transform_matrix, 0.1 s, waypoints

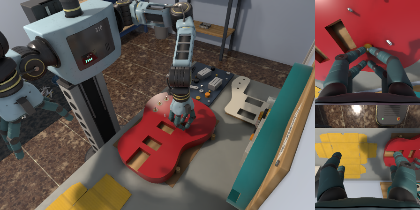R 353 -361 321, 0 0 -100, 0 100 0, 112, tips 19 -66 131, 19 66 131, -19 66 131, -19 -66 131. L 514 23 66, 8 -4 -100, 40 92 0, 5, tips 19 11 131, 19 -11 132, -19 -9 131, -19 7 131. Base. Camera 777 -415 684, -47 53 -71, 80 60 -7
right matrix: -1.000 0.000 -0.001 0.353 0.000 1.000 0.002 -0.361 0.001 0.002 -1.000 0.321; gripper: 0.112; thumb: 0.019 -0.066 0.131; index: 0.019 0.066 0.131; middle: -0.019 0.066 0.131; ring: -0.019 -0.066 0.131
left matrix: -0.915 0.396 0.078 0.514 0.395 0.918 -0.035 0.023 -0.085 -0.002 -0.996 0.066; gripper: 0.005; thumb: 0.019 0.011 0.131; index: 0.019 -0.011 0.132; middle: -0.019 -0.009 0.131; ring: -0.019 0.007 0.131
base: 0.000 0.000 0.000

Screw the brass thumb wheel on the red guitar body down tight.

right matrix: -1.000 0.000 -0.001 0.354 0.000 1.000 0.001 -0.361 0.001 0.001 -1.000 0.321
left matrix: -0.472 0.881 0.037 0.506 0.878 0.473 -0.074 0.014 -0.083 -0.003 -0.997 0.062; gripper: 0.000; thumb: 0.019 0.007 0.130; index: 0.019 -0.003 0.129; middle: -0.019 -0.003 0.129; ring: -0.019 0.001 0.129
base: 0.000 -0.001 0.000
